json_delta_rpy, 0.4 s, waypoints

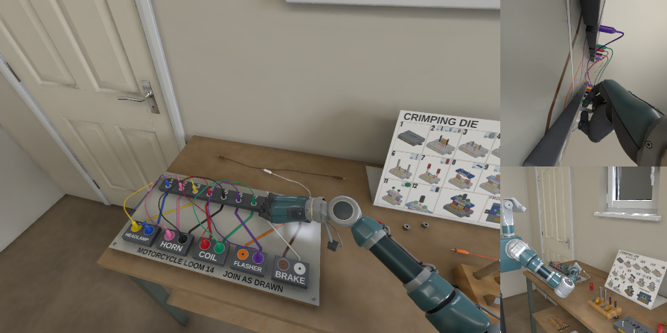R 532 60 894, 66 57 -48, -63 78 6, 0, tips 15 37 106, 18 59 109, 7 45 63, -10 43 56, -22 42 51. Base. Camera 133 17 1431, 70 18 -69, 24 -97 0

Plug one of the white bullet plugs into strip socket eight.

{"arm": {"position": {"x": 0.3, "y": -0.1, "z": 0.3}, "grip": 0.12, "thumb": {"thumb_x": 1.6, "thumb_y": -7.8, "thumb_z": 1.1}, "index": {"index_x": -1.0, "index_y": 7.4, "index_z": -1.2}, "middle": {"middle_x": 0.0, "middle_y": -2.0, "middle_z": 7.0}, "ring": {"ring_x": 0.1, "ring_y": -2.5, "ring_z": 6.6}, "little": {"little_x": 1.2, "little_y": -2.5, "little_z": 6.4}}}
